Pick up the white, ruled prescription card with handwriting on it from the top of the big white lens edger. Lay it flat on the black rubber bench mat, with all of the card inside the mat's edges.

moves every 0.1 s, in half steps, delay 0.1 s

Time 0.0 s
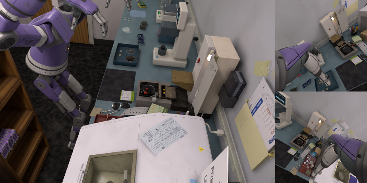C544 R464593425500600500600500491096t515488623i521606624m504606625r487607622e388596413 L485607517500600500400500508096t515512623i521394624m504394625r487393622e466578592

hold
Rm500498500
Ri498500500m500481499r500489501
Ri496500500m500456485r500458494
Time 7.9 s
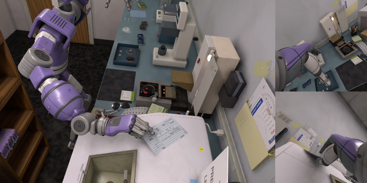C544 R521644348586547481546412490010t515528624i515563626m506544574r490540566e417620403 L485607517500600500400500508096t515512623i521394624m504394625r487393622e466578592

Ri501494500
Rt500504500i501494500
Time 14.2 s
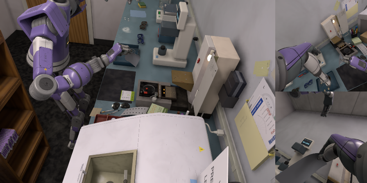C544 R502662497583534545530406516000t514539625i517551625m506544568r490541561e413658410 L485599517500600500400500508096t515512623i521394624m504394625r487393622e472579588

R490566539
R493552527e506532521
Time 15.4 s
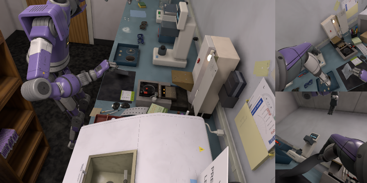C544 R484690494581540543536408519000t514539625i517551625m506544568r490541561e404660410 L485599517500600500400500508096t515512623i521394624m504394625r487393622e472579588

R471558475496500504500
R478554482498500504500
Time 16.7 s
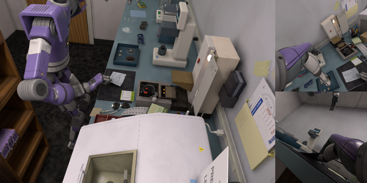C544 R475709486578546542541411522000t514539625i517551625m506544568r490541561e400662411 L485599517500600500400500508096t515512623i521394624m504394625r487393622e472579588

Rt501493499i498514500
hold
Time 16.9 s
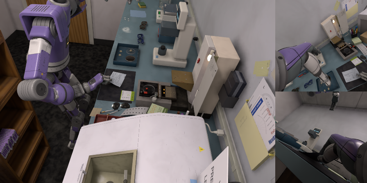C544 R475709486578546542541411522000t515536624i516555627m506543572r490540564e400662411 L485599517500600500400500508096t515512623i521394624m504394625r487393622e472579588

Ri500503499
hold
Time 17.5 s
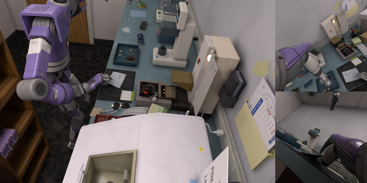C544 R474709486578547542542412523010t515529624i515564625m506544574r490540566e400661411 L485599517500600500400500508096t515512623i521394624m504394625r487393622e472579588

R472498483t500497500i500503500
R468496483
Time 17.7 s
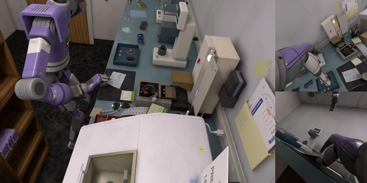C544 R472709484578547542542412523011t515528624i516565625m506544574r490540566e399659410 L485599517500600500400500508096t515512623i521394624m504394625r487393622e472579588

R472490485t500497500i499503500
R482468482t500495500i499505500
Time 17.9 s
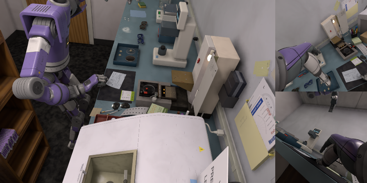C544 R468709482578548542542412523014t515526624i515567625m506544574r490540566e398657409 L485599517500600500400500508096t515512623i521394624m504394625r487393622e472579588

R491444477t500497500
R504424467t500493500i500507500
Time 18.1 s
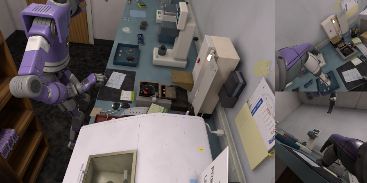C544 R467706481578548542542412523016t515525624i515568625m506544574r490540566e397653407 L485599517500600500400500508096t515512623i521394624m504394625r487393622e472579588

R514414462t500497500i500503500
R518422464t500494500i500506500
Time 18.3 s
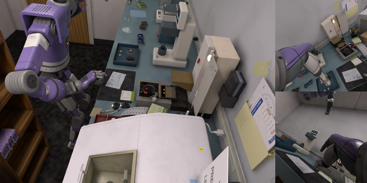C544 R467698477577548541542412523021t515522624i515572625m506544574r490540566e397645404 L485599517500600500400500508096t515512623i521394624m504394625r487393622e472579588

R517438470
R512464483
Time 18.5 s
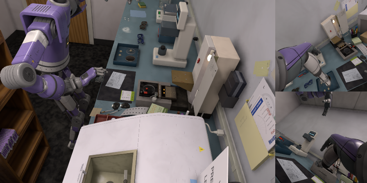C544 R469687472577548542542412523026t515518624i515576625m506544574r490540566e397635402 L485599517500600500400500508096t515512623i521394624m504394625r487393622e472579588

hold
R500500498
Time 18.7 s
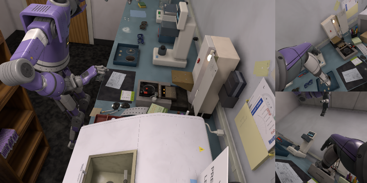C544 R470684471577548542542412523029t515517624i515578625m506544574r490540566e397630402 L485599517500600500400500508096t515512623i521394624m504394625r487393622e472579588

hold
hold
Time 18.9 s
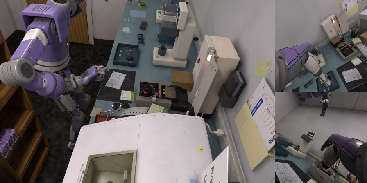C544 R470684471578547542542412523029t515516624i515578625m506544574r490540566e397630402 L485599517500600500400500508096t515512623i521394624m504394625r487393622e472579588

hold
hold
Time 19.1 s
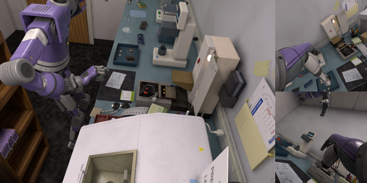C544 R470684471578547542542412523029t515516624i515578625m506544574r490540566e397630402 L485599517500600500400500508096t515512623i521394624m504394625r487393622e472579588

hold
hold
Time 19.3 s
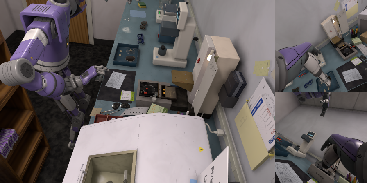C544 R470684471578547542542412523029t515516624i515578625m506544574r490540566e397630402 L485599517500600500400500508096t515512623i521394624m504394625r487393622e472579588

hold
hold
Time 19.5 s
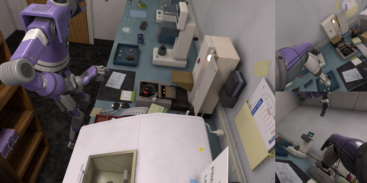C544 R470685471578547542542412523029t515516624i515578625m506544574r490540566e397630402 L485599517500600500400500508096t515512623i521394624m504394625r487393622e472579588

done
